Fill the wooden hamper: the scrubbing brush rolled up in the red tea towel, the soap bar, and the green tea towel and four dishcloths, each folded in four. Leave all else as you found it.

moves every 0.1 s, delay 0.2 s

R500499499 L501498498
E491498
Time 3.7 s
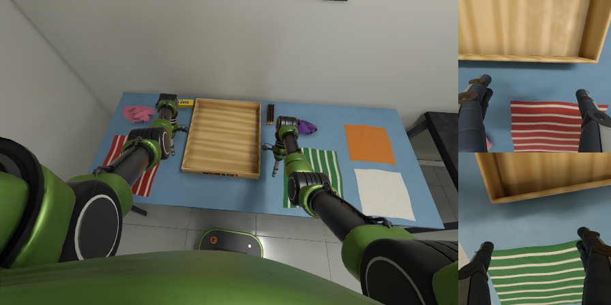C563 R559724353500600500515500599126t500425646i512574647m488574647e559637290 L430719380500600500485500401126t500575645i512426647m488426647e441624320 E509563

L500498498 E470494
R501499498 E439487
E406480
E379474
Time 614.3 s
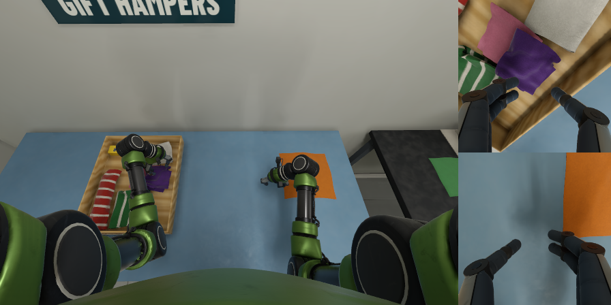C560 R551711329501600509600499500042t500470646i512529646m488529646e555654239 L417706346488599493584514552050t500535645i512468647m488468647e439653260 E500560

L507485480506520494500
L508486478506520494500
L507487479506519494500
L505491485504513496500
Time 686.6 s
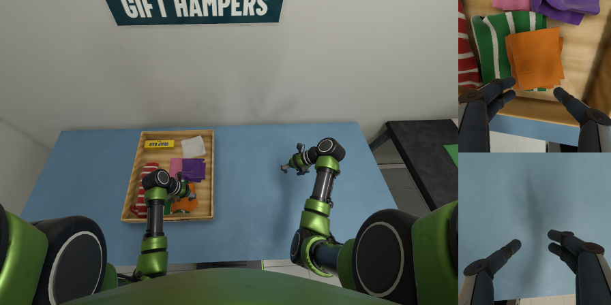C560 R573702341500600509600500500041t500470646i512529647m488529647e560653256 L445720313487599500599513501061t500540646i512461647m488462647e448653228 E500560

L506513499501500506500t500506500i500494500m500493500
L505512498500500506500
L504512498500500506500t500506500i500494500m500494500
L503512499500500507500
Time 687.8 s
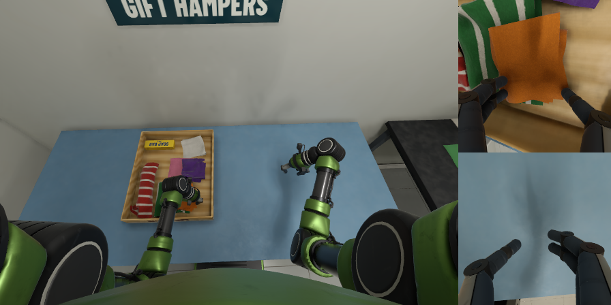C560 R573702341500600509600500500041t500470646i512529647m488529647e560653256 L448734313471596499596529501084t500551646i512450647m488450647e444653230 E500560

hold
Lt500501500
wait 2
L499501495t500502500
L498501492
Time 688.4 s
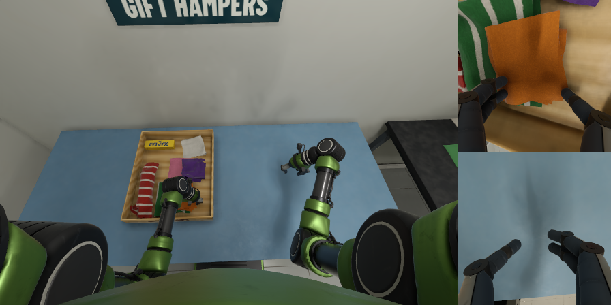C560 R573702341500600509600500500041t500470646i512529647m488529647e560653256 L448735313471596500596529501083t500551645i512450647m488450647e444653230 E500560

L498501489
L498501489
L498501489
L498501490
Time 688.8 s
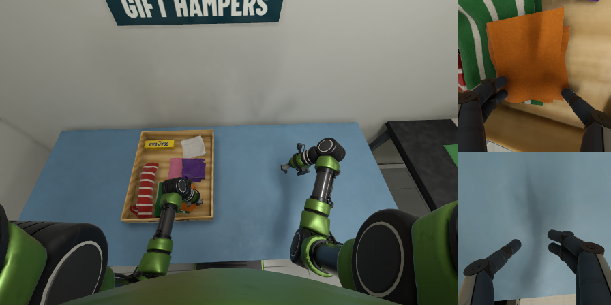C560 R573702341500600509600500500041t500470646i512529647m488529647e560653256 L448735311471596500596529502084t500551645i512450647m488450647e444653228 E500560

L499501491
L499501493t500501500
L499501494
L499501494
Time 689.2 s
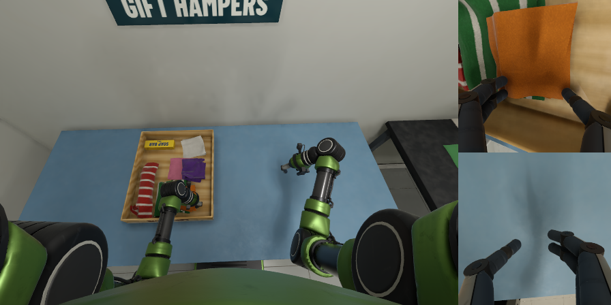C560 R573702341500600509600500500041t500470646i512529647m488529647e560653256 L448735309472596500596528502084t500552645i512450647m488450647e444652226 E500560

hold
L499501496
hold
hold
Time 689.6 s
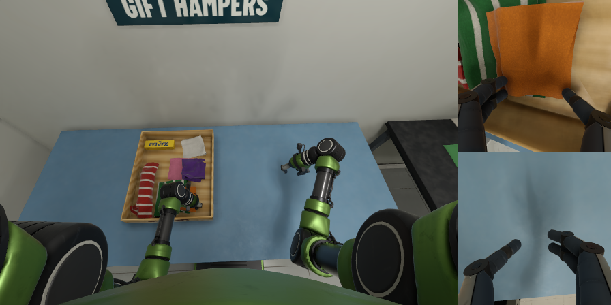C560 R573702341500600509600500500041t500470646i512529647m488529647e560653256 L448735307471596500596529502085t500552645i512450647m488450647e444652224 E500560

hold
L500495497
L500488497
L500483499t500499500
L500481499
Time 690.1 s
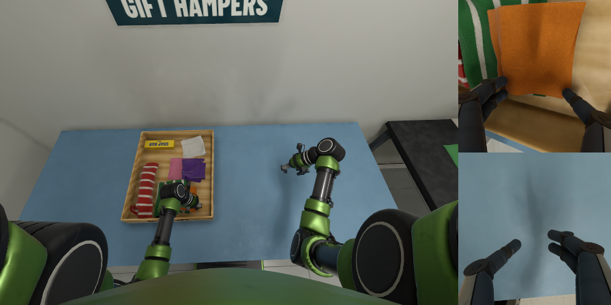C560 R573702341500600509600500500041t500470646i512529647m488529647e560653256 L447734307471596499596529502085t500553645i512450647m488450647e444652224 E500560

L500481499
L499481499i500499500m500499500
L499481500501500498500
L499480500502501496500
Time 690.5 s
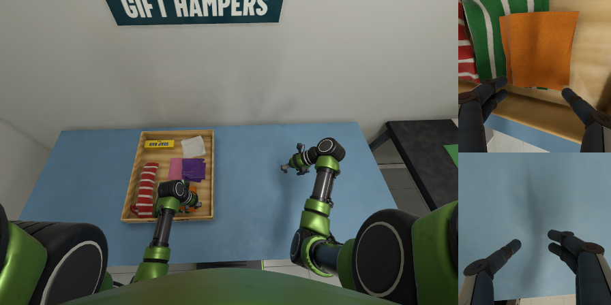C560 R573702341500600509600500500041t500470646i512529647m488529647e560653256 L448727307471596500596529501084t500552645i512450647m488450647e444651222 E500560

L499480501503501495500
L499480502503500494500t500501500m500499500
L499480503503500494500
L499479504503500494500i500499500m500499500
